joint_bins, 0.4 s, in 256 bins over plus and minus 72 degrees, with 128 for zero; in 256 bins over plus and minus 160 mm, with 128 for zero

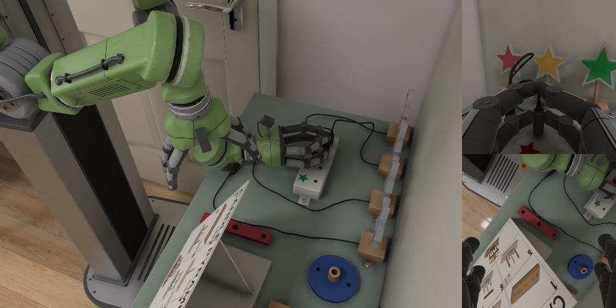R joints 5 -60 92 85 125 155 82, 350 -179 251, 3 16 -99, 84 53 12, 126, tips 18 -74 147, 18 74 147, -18 74 147, -18 -74 147. L joints -45 -4 13 46 48 79 17, 519 63 77, 97 26 4, 26 -97 0, 0, tips 19 2 147, 18 -7 147, -18 -11 146, -18 11 146. Torso joints 814. Base. Camera 545 -598 782, -24 62 -75, 96 28 -7

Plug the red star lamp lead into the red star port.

128 128 128 128 128 128 128 255 128 128 128 128 128 128 128 128 128 128 128 128 128 126 129 130 129 128 126 0 128 128 128 128 128 128 128 128 128 128 128 128 128 128 128 128
